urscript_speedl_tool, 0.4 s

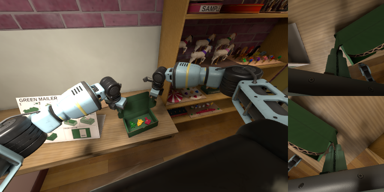R 62 463 480, -12 99 10, 34 -5 94, 2. L -150 460 384, 0 99 16, 94 5 -35, 2. Base. Camera 634, 0 67 75, 100 0 0

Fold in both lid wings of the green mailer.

speedl(in_tool([-0.010, -0.065, 0.010, -0.28, 0.29, 1.49]), a=5) # right
rq_move(255) # right
speedl(in_tool([-0.011, 0.062, 0.008, 0.26, 0.27, -1.47]), a=5) # left
rq_move(255) # left
set_base([0.000, 0.000, 0.000])
